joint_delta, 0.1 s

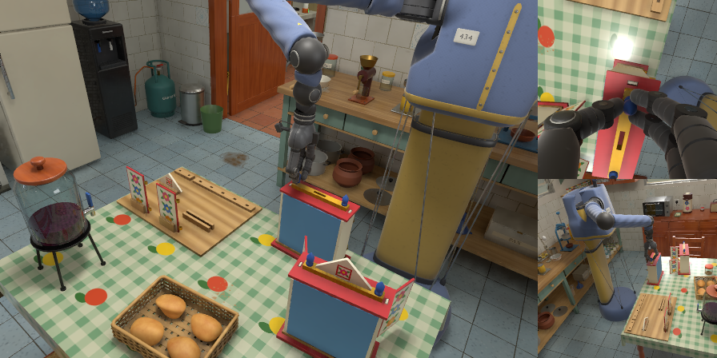R joints 100 60 -118 122 -70 -6 -32, 604 -367 278, 1 1 -100, -100 -2 -1, 5, tips 0 -15 176, 15 13 178, -15 13 178. Torso joints 896. Base. Camera 1488 8 880, -74 -40 -55, -50 86 6

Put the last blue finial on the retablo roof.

R495500499498504495498495t500504499i500497499m500495499 B500500500
